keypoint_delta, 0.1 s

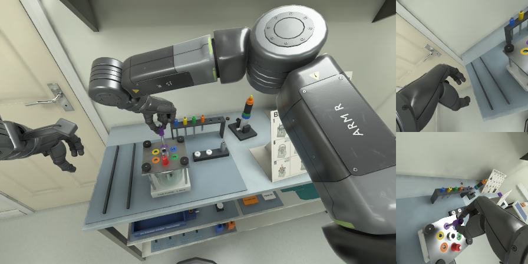R -115 334 378, 0 100 0, 61 0 79, 6, tips 15 31 124, 16 58 126, 7 45 63, -10 42 56, -22 41 51. L -334 349 260, 0 100 0, 30 1 -95, 40, tips 15 -19 124, 24 -74 126, 6 -74 125, -10 -40 66, -21 -39 59. Base. Head -13 41. Camera 1405, 1 68 73, 100 -1 0

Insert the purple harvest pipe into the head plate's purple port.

R500538500503500505496500496t501515496i502485495m500499500r500500500l501499501 L500500500498500504501500496t500500500i500500500m500500500r500500500l500500500 B500500500 E501500
